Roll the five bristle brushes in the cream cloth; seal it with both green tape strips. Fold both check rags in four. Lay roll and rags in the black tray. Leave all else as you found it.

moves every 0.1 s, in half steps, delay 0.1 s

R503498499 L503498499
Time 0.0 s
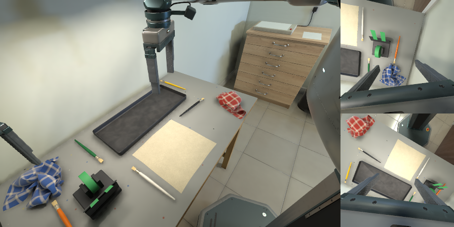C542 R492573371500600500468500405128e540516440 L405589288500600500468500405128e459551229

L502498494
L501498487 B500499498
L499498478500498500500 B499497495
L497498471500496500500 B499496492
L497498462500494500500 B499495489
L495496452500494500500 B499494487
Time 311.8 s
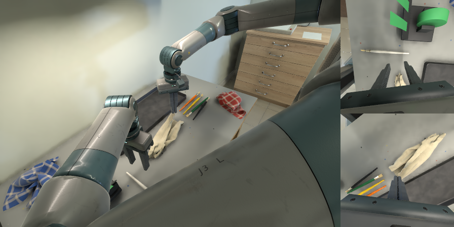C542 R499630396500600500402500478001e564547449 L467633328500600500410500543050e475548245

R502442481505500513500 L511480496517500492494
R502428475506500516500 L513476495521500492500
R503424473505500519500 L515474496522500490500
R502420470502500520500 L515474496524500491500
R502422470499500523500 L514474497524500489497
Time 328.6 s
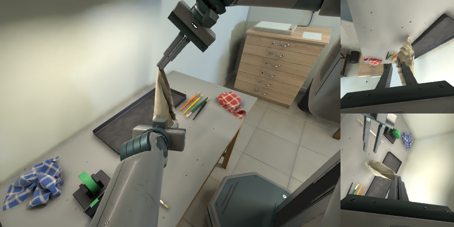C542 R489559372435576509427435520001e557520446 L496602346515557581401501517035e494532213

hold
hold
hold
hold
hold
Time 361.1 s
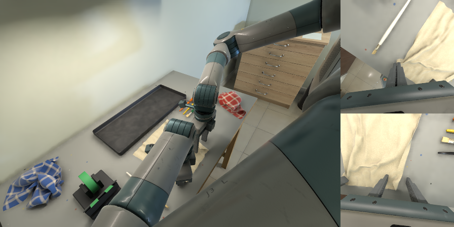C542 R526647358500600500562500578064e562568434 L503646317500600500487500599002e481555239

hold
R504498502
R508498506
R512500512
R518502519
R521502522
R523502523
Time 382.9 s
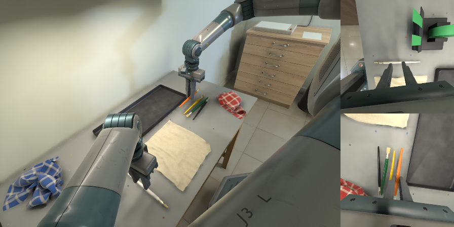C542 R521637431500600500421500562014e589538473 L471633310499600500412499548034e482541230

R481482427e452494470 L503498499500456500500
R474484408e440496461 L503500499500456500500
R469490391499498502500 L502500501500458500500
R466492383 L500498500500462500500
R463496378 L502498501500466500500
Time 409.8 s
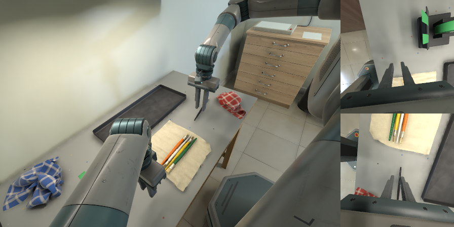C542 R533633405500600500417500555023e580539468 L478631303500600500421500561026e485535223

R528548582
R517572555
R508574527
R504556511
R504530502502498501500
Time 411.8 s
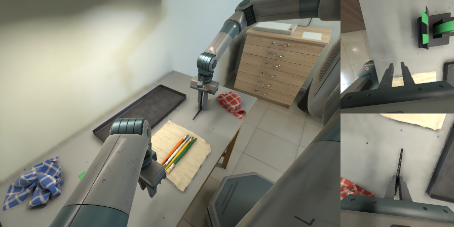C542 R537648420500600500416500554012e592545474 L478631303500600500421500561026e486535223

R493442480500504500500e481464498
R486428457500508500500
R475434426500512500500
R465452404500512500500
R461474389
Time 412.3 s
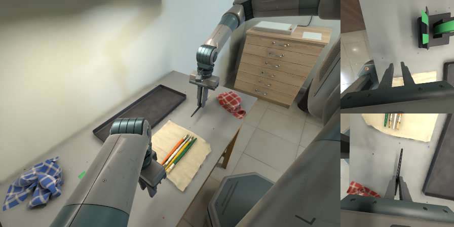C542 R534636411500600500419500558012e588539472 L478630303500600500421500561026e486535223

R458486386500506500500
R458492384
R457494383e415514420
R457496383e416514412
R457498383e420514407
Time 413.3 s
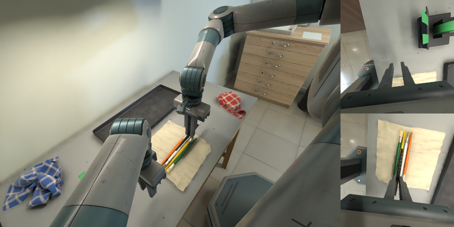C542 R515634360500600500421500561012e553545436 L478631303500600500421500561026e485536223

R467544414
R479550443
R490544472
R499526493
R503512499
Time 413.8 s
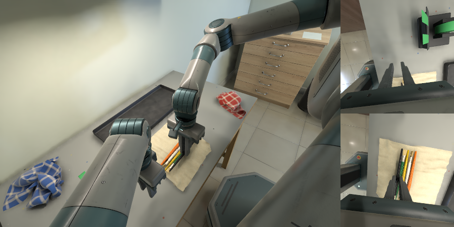C542 R509643346500600500421500561012e547552419 L478631303500600500421500561026e485536223

hold
hold
hold
R502498501500500500514
hold
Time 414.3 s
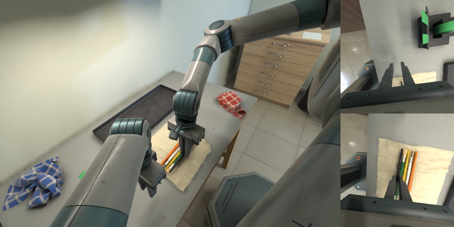C542 R509644346500600500421500561012e547553418 L478631303500600500421500561026e485536223

R502490501500500500496
R502476501
R502466501500500500496
R502466501
R504476500500500500506
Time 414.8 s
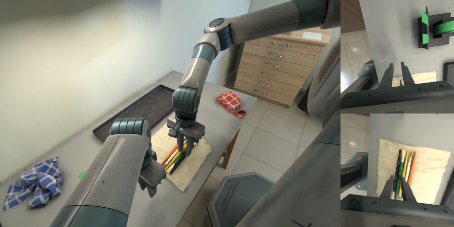C542 R509641346500600500421500561026e547552419 L478631303500600500421500561026e485536223

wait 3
R502498501
hold
hold
R509492504500496500500
R519488511500490500505
R537480520500478500500
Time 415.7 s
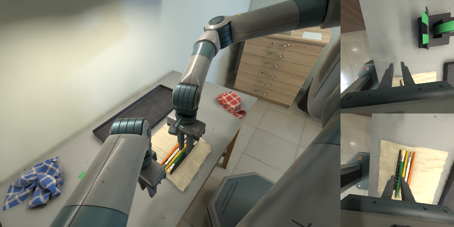C542 R509639346500600500420500561022e547550419 L478631303500600500421500561026e485536223

R553474529500470500500
R565472532500462500500
R571474533500460500500
R573478532500458500500
R574482530499458497500
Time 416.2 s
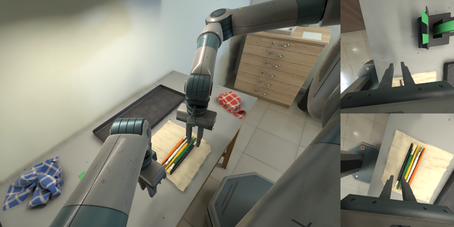C542 R519634352499600500409499541027e549545429 L478630303500600500421500561026e485536223

R572486529501458498503
R573488527501460498500
R572492525501460498496
R568494523501462498500
R556496517501470498500
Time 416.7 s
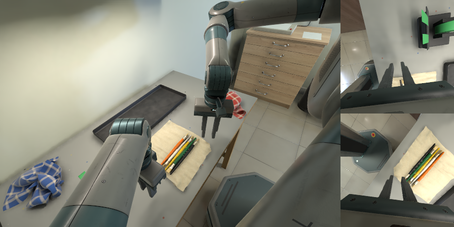C542 R535631358499600500401499511026e554541438 L478631303500600500421500561026e485536223

R538498512500478500500
R522498505
hold
hold
hold
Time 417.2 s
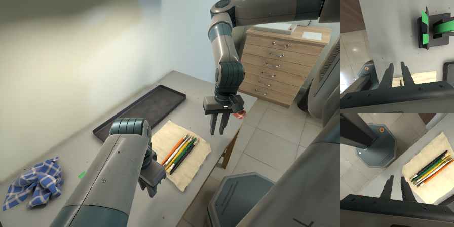C542 R542631361499600500400499496026e555540441 L478631303500600500421500561026e485536223

R500500500 L508498501500504500500
R499500497 L514498504500512500500
R496504494 L527500509500522500500
R493506491500502500500e492500488 L536504513499532502500
R490508489 L544506515499538502500
R487508490500502500500 L546506515500542500500
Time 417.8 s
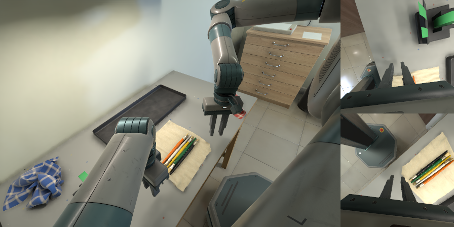C542 R542631360500600500400500496026e555541440 L481631305500600500428500569026e485536224

R487508490500502500500 L548506516500542500500
R487510490 L549506517500544500500
R488510488500504500500 L549508517500544500500
R488512488 L549510517500544500500
R488514488 L553514518500542500500
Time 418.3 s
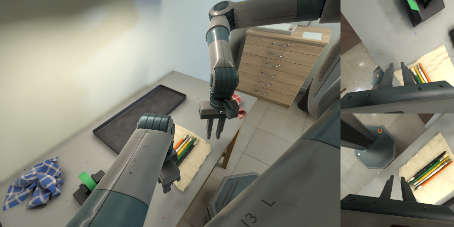C542 R538634357500600500400500498026e553542437 L491633308500600500454500589026e483540228

R487520490 L556522517500542500500
R489540491 L556542517500538500500e486534538
R491558492 L550562515500532500500
R496560494 L536564511500522500500
R499550497 L522552505
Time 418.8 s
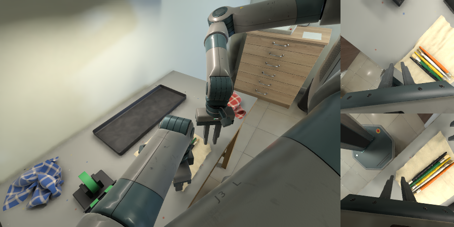C542 R535641355501600500400501499026e552547434 L502640312500600500482500598026e480546235

R500528500 L508530501
hold
hold
hold
R504500502
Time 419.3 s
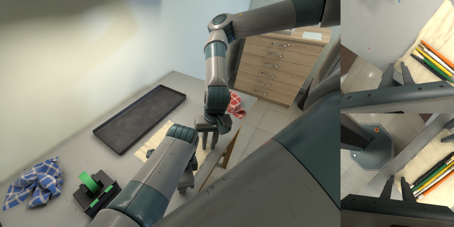C542 R535647355500600500400500499026e553551432 L504647313500600500487500599026e480551237

R504502502 L500500500
R504506502 L501504498
R503506499 L503504499
R503506499500502500496 L503502499500500500494
R500506500 L502502501
R502506501500500500494 L501502503500500500497
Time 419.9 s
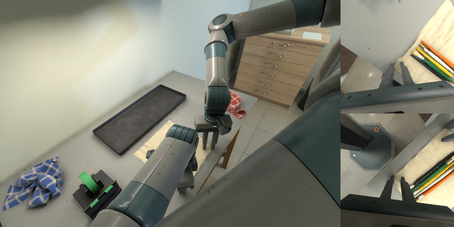C542 R535648355500600500400500499022e553552432 L504648313500600500487500599021e480551237

R500504500 L502502505
R502504501498500499497 L502502505500500500496
R500502500 L502502505
R502502501499500497496 L500502504500500500496
R500504500 L499502506
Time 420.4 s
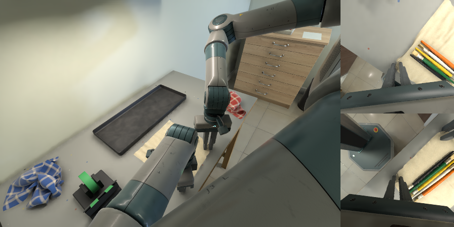C542 R534648355500600500400500499013e554552433 L504648313500600500487500599014e480551238

R500504500501500498497 L500502504500500500497
R500502500 L502502505
R500502500500500500500 L502502505500500500497
L501502507
R497504501500500500495
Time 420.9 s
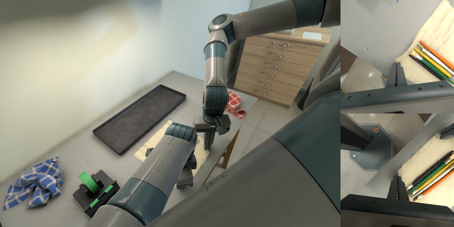C542 R534648355500600500400500499003e553552432 L504648314500600500487500599002e479551239

L502502505
L502502505
R499502502
hold
hold
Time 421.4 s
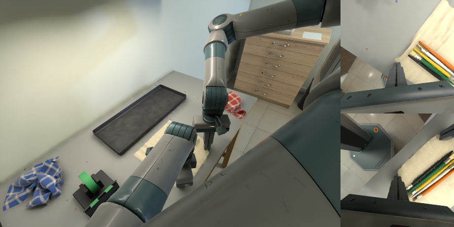C542 R533648355501600500400501499002e553552432 L504648315500600499487501599002e479552240

R500504500
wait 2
R499498502500502500500 L501498503501496503500
R499490502499506502500 L501490503501492503500
R498476506499512502500 L498476504502484501500
R498462506499520502500 L496462505500476500500
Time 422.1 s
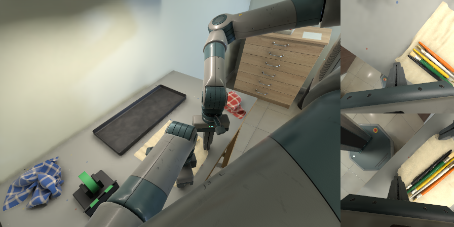C542 R533647355500600500400500501002e553552432 L503647315500600500484500599002e479552240

R494458508500528500500 L494454508500468500500
R494460508500534500500 L492456509500462500500
R491468511500536500500 L492464509500458500500
R489472510500538500500 L487472510500456500500
R488478512500538500500 L488478512500458500500
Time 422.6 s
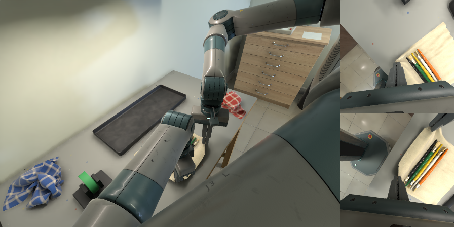C542 R531639357500600500403500524002e554549435 L501639317500600500459500591002e479549239

R489482510500538500500 L486482513500458500500
R488488512502538501500 L487486514500458500500
R488490512502538501500 L486490513499458502500
R488494512500538500500 L486492512499458502500
R488496512500540500500 L486494513500458500500
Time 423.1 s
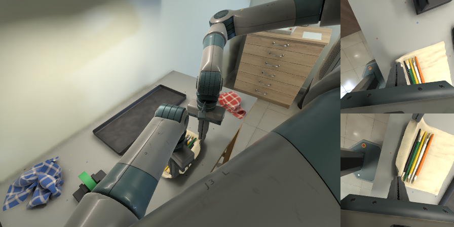C542 R527636359500600500414500550002e555549437 L498636320500600500433500574002e478549240

R488498512500540500500 L486496513500458500500
R488498512500540500500 L485498515502458501500
R486500513500540500500 L485500515501458503500
R486502513499540502500 L486502513500456500500
R486502513501540503500 L486502513500456500500e495502511
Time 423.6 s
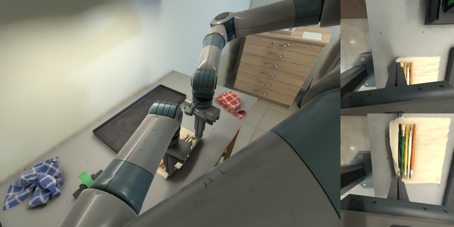C542 R524636362500600500433500574002e557551438 L494636323499600500413499549002e478550241

R488504512501540503500 L486504513500458500500
R488506512500540500500 L485506515500458500500
R488510512500540500500 L485510515500458500500
R486512513500540500500 L486512513502458501500
R486516513500540500500 L486516513501458503500
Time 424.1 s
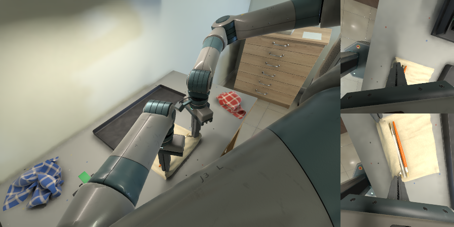C542 R521638364500600500458500591002e558554439 L490637326500600500402500518002e477551244

R486520512500540500500e505516498 L486520513501458503500
R489522510499536502500 L486522513500462500500
R492518509501530503500 L489522510500470500500
R494514508499520502500 L492518508500480500500
R498508504
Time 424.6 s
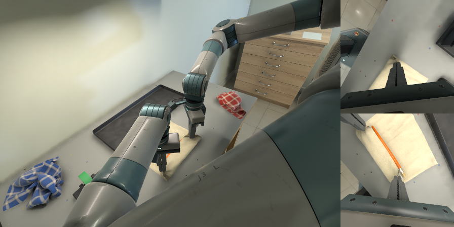C542 R518642367500600500484500599002e560558439 L487642328500600500400500490002e477555246

R499504502500504500500
hold
hold
L503498499500498500500
hold
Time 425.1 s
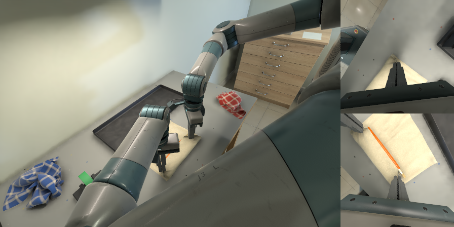C542 R517643367500600500487500599002e560559439 L486643328499600500401499487002e477556246

hold
hold
R502498510500500500514 L494498499500500500514
R501498518500500500520 L483498499500500500521
R499496528 L472498499
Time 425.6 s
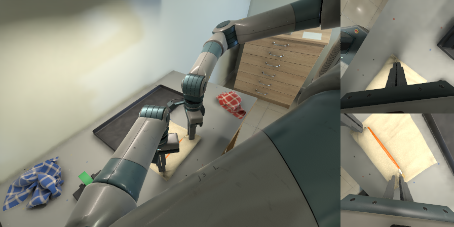C542 R517643368500600500486500599022e560559439 L486643328500600500401500487017e478556246

R497496532500500500504 L470496500500500500503
R497496532 L470496500
R499498528 L474496500
R501498518 L483496499
hold
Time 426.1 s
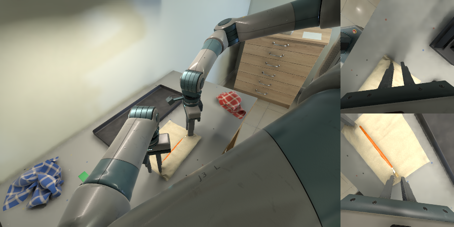C542 R516643374500600500487500599026e562558443 L479643328500600500401500486026e477554246

hold
hold
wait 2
R499488506 L497488503
R492476514 L490476509
R474462530 L472462525
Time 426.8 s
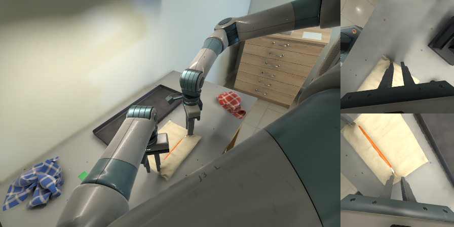C542 R516642375500600500486500599026e563557444 L478642328500600500401500487026e477554246

R455456548 L456456542
R436464562 L440462563
R425478568 L432476573e475500572
R422498564 L434498578e478508582
R426514560 L440514574e483514580
